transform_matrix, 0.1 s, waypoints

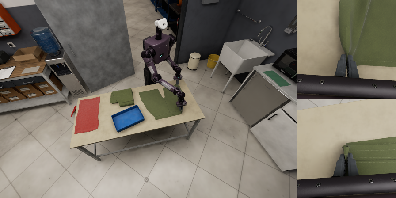R 664 -266 36, 30 -21 -93, -59 -80 -1, 5. L 380 52 58, 22 -16 -96, -58 -81 0, 4. Base. Camera 984 -1094 1329, -45 42 -79, 72 69 -4
right matrix: 0.748 -0.594 0.296 0.664 -0.556 -0.804 -0.212 -0.266 0.364 -0.007 -0.931 0.036; gripper: 0.005
left matrix: 0.782 -0.584 0.217 0.380 -0.563 -0.811 -0.156 0.052 0.267 0.000 -0.964 0.058; gripper: 0.004
base: 0.000 0.000 0.000

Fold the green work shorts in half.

right matrix: 0.746 -0.597 0.297 0.661 -0.557 -0.802 -0.215 -0.271 0.367 -0.004 -0.930 0.053; gripper: 0.004
left matrix: 0.781 -0.586 0.217 0.372 -0.564 -0.810 -0.157 0.041 0.268 0.000 -0.964 0.090; gripper: 0.000
